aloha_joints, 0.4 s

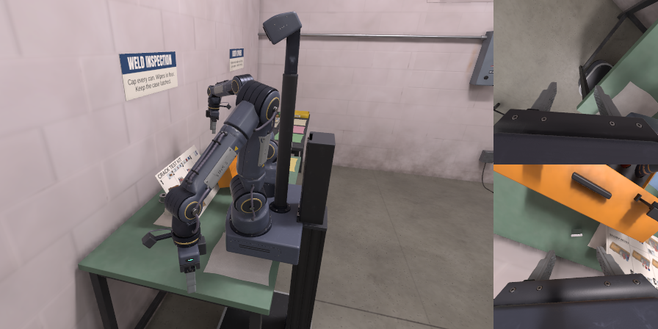R joints 3 28 -46 69 10 75 106, 460 -506 325, 7 4 -100, -50 87 0, 72. L joints 25 -8 -42 119 -17 49 -27, 140 498 238, 0 0 -100, 52 -85 0, 66. Torso joints 593. Base. Camera -132 993 804, 22 -89 -40, -97 -25 2
[0.441, -0.145, -0.733, 2.084, -0.301, 0.860, -0.474, 0.60, 0.044, 0.495, -0.797, 1.205, 0.174, 1.313, 1.857, 0.65, 0.593, 0.000, 0.000, 0.000]

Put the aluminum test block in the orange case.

[0.442, -0.145, -0.732, 2.084, -0.301, 0.860, -0.474, 0.60, 0.090, 0.613, -0.758, 1.165, 0.232, 1.244, 1.868, 0.65, 0.593, 0.000, 0.000, 0.000]
